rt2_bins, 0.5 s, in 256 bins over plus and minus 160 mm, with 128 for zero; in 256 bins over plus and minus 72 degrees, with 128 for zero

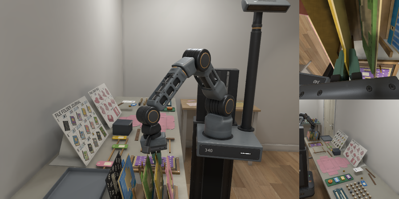R 437 -262 140, -3 21 -98, 11 -97 -21, 5. Base. Camera 1277 -139 581, -96 -18 -22, -19 98 1

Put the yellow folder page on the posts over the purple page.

0 84 111 197 129 127 127 255 128 128 128
